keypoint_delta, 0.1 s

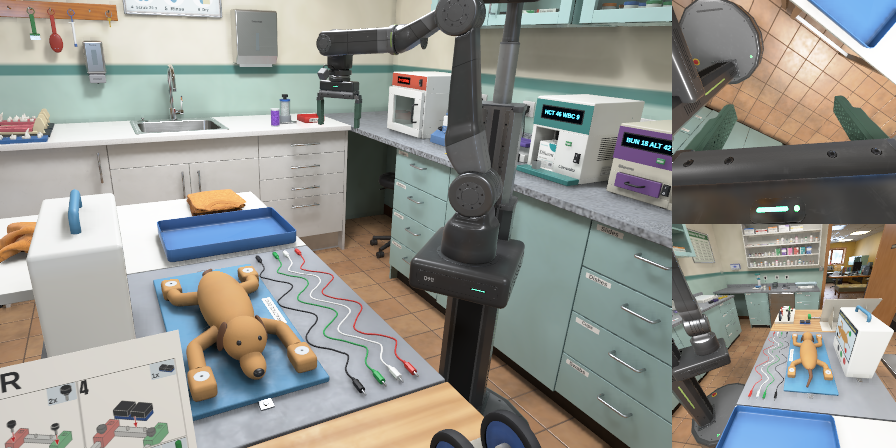R 13 232 1480, 0 100 0, -89 0 46, 110. Base. Camera 583, 1 35 94, 100 -2 0

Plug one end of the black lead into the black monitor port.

R497503492460500512535499481 B500500500
